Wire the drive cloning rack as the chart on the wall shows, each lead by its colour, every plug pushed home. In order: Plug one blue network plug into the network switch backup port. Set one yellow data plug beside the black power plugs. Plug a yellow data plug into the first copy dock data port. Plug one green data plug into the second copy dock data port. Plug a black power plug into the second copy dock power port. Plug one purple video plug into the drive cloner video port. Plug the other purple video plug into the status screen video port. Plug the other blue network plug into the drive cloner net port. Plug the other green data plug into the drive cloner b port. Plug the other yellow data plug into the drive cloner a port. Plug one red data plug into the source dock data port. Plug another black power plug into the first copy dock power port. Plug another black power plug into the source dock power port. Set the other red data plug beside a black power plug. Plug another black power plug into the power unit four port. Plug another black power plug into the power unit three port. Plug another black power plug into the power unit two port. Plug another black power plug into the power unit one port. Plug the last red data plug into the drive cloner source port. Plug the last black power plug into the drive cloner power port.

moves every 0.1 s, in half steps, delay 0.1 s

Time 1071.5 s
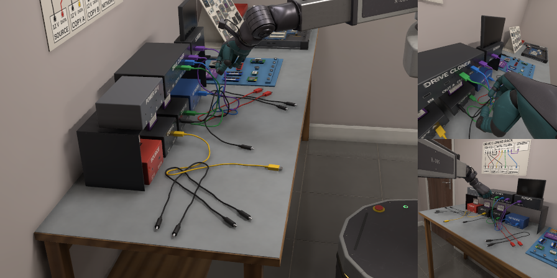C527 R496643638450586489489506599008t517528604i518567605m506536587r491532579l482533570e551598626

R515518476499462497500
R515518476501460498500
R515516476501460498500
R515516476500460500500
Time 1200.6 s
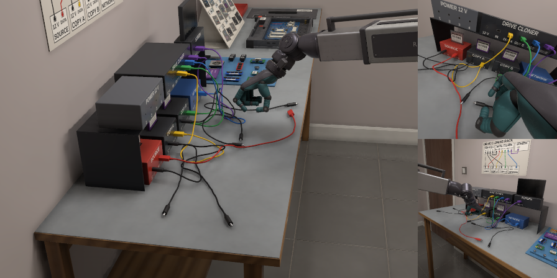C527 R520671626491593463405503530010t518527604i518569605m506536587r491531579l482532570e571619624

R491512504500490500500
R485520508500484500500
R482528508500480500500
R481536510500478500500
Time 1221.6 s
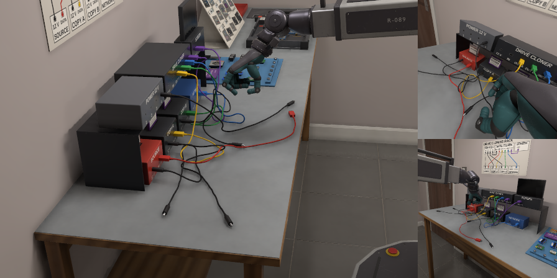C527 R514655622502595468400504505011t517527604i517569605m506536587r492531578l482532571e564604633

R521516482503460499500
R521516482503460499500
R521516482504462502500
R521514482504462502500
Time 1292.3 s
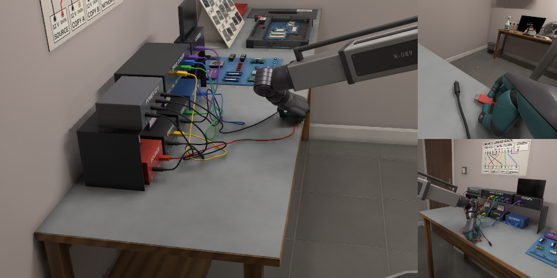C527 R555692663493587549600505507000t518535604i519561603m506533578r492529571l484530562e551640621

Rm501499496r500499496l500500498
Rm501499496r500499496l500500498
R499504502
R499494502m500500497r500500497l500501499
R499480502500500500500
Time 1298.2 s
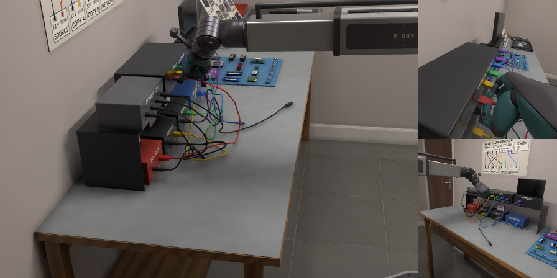C527 R469644628448585503521509597000t516535604i519561603m507532569r492528564l483531556e517599593

R492500502493500501500
R489502503
R486502501
R483502502
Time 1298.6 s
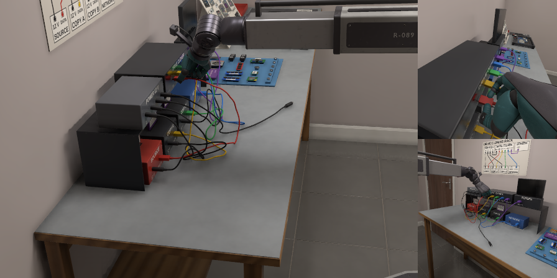C527 R468644628447585499521514597000t515535604i519561603m507532569r492528564l483531556e516598594

R483502502
R480502503
R480502503
R480502503
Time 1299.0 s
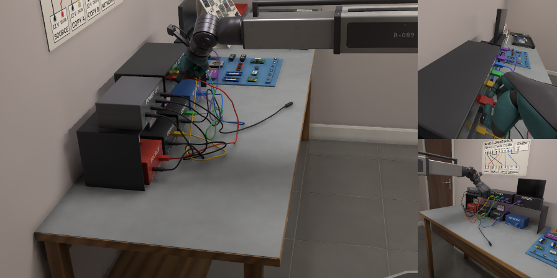C527 R467644628447585500521514597000t514535604i519561603m507532569r492528564l483531556e514598594

hold
hold
R494504499
R501504498
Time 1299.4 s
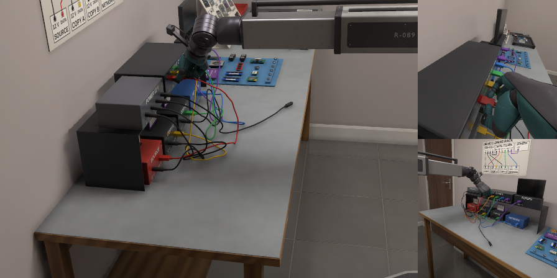C527 R466644628447585500521514597000t513535603i519561603m507532569r492528564l483531556e514598595

R501504498
hold
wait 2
Rt502510495i501490495
Rt499500500i500501500r500500501
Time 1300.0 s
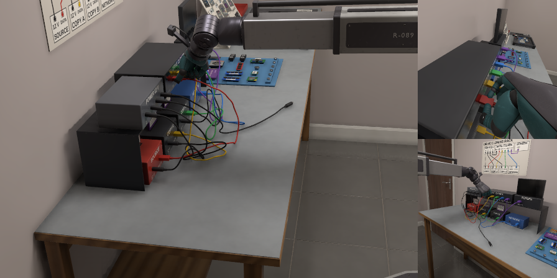C527 R467644628447585499521514597000t515535604i519561603m507532569r492528564l483531556e515598594

Rt500499500r500500501
Rr500500499
Rt501498500i500499500r500500499
Ri499500500
Rt500494501i499504500m500500501r499500500l500500501
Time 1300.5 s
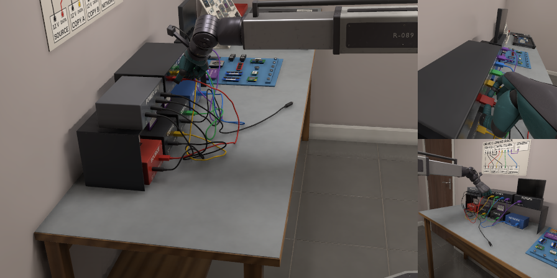C527 R467644628447585499521514597000t515534604i519563604m507532569r493528564l483531556e515598594

Rt501494501i499505501m499501508r499501506l500500506
Rt502496500i500505501m499502513l500499507
Ri500502501m499503513r499503507l499501507
R506494501i500500501m500501506r500502507l500500504
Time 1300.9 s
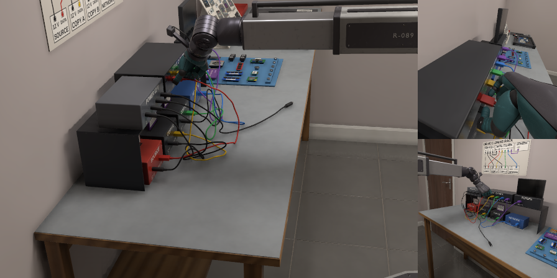C527 R466644627447585499521514597008t516528604i518568604m507533579r492529570l483530561e515598594

R514484499m500501503r500502507l500501503
R526476494m500501503l500500505
R541472488i500499500l500502506
R557478495500508500500
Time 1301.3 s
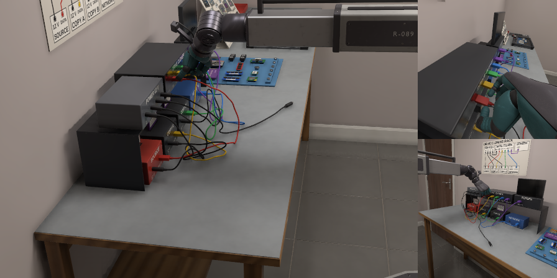C527 R470641626447585499521514597008t517528604i518568605m506535584r492531577l482531567e517596593

R572496509499518497500m500501502l500501503
R574512526500528496500
R568520539501534494500m500501501
R559522546499536493500
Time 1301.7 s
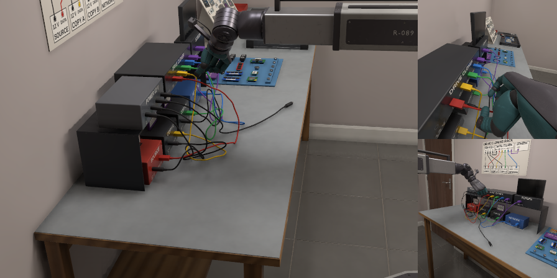C527 R485640629449586507535513593008t517528604i518567605m506536586r492532578l482532570e528594592

R559522547499538493500
R559522547499540493500
R559524547499540493500
R558524549497538494500
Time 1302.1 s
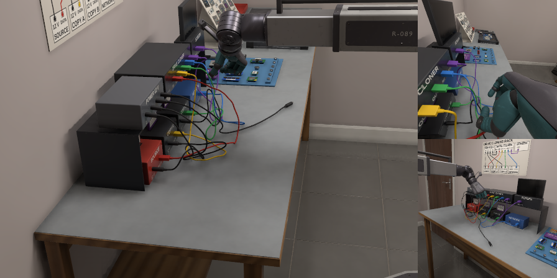C527 R498645639456588520559512580008t517528604i518567605m506536587r492532578l482532570e530597597

R558524549497538494500
R558522549497540494500
R558522549497540494500
R558524549497538494500
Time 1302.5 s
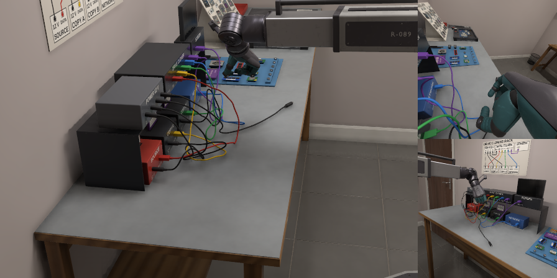C527 R511649649466590529579511560008t517528604i518567605m506536587r492532578l482532570e531601605

R559524547497538494500
R557522546497538494500
R556522548494538494500
R558522549494538494500
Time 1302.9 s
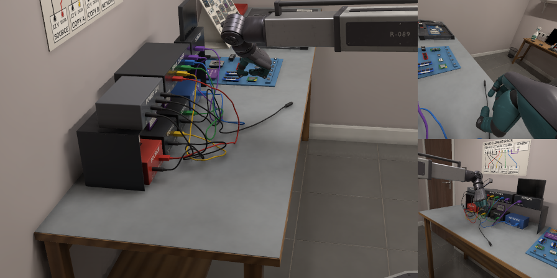C527 R523654659478591534593509536008t517528604i518567605m506536587r492532578l482532570e532604617

R559522547496538495500
R557522546495538497500
R556522548495538497500
R556522548493538496500
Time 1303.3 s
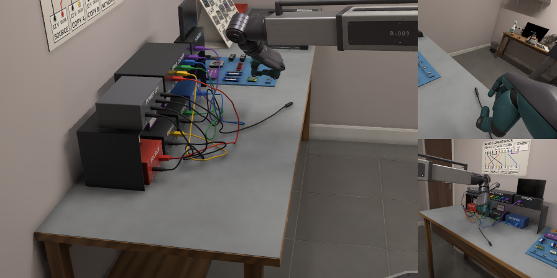C527 R536659669490593535599508509008t517528604i518567605m506536587r492532578l482532570e535608631

R559524547493538496500
R552538542494534499500
R540560535496528500500
R525574525496520498500
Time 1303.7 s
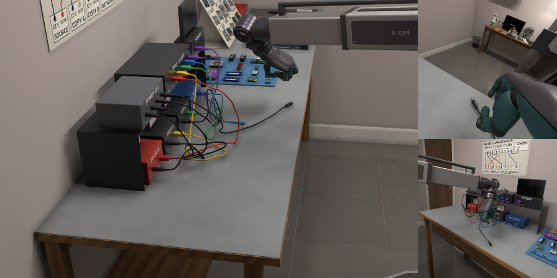C527 R548666678499595532598507483008t517528604i518567605m506536587r492532578l482532570e539613647

R512576511498512499500
R501566503
R498552499
R500532500
